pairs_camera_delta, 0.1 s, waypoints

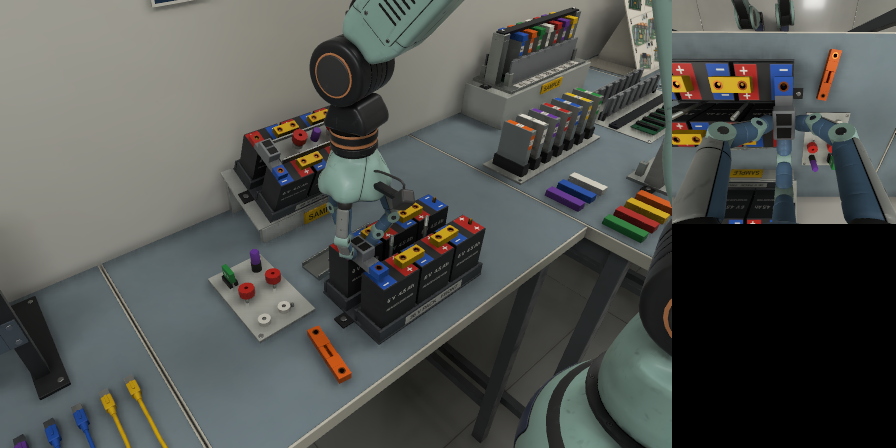R 29 26 686, 4 81 59, -99 12 -10, 19, tips 0 -20 146, 17 10 146, -11 7 145. Base. Camera 584, -1 -79 -62

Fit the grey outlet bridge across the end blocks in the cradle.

position x=+0 y=+6 z=+5 rotation rx=+0.2 ry=-0.3 rz=+0.3 grip=-14 thumb thumb_x=+0 thumb_y=+13 thumb_z=-7 index index_x=-17 index_y=-13 index_z=-11 middle middle_x=+14 middle_y=-8 middle_z=-8 | base forward=+0 left=+0 turn_left=+0.0
